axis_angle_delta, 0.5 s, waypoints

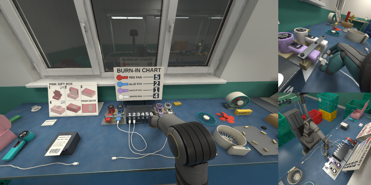R 516 -56 43, 58 -1 -82, 3 -100 3, 2, tips 14 28 91, 16 48 93, 6 38 53. Base. Camera 29 155 617, 85 -4 -53, -4 -100 0

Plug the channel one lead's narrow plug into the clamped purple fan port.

position: -0.6 -0.4 -0.3; rotation: -0.15 -0.26 0.95 0.5; gripper: 0.0; thumb: 0.4 1.1 -0.6; index: 0.2 -1.0 -0.7; middle: 0.0 0.1 -0.2
base: 0.0 0.0 0.0
